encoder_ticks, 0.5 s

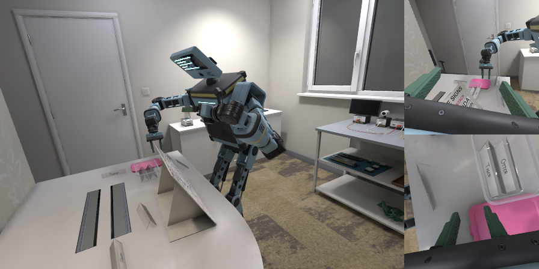R joints 107 63 -101 118 -92 52 -23, 445 -218 112, 12 42 -90, 97 -25 1, 45. L joints 56 48 4 105 -50 80 -67, 459 275 422, 13 -99 -7, -92 -9 -39, 110. Torso joints 425. Base. Camera 969 984 580, -58 -76 -29, -78 62 -8
3262,2769,902,3390,999,2636,1783,45,2685,2596,2098,3238,1476,2954,1287,110,425,0,0,2048

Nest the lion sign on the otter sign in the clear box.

3187,3021,868,3564,858,2549,1721,45,2686,2596,2097,3237,1476,2955,1287,110,425,0,0,2048
